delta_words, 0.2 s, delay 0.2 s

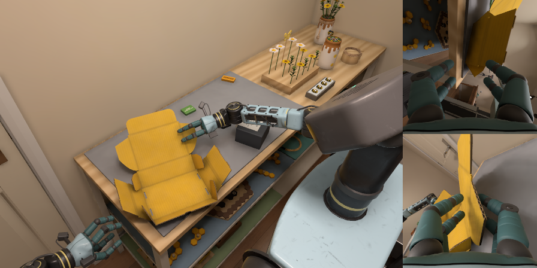R -69 742 780, -92 23 -33, -6 73 68, 21, tips 19 -18 131, 19 19 131, -19 19 131, -19 -18 131. L -258 786 411, 64 30 71, 14 -95 28, 54, tips 19 35 131, 19 -35 131, -19 -35 131, -19 35 131. Base. Camera 846, 0 69 73, 100 0 0

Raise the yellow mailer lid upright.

R left 8 down 1 near 4 ccw 1 close 15t500508500i500492500m500492500r500509500 L right 0 open 1i500500500m500499500r500501500
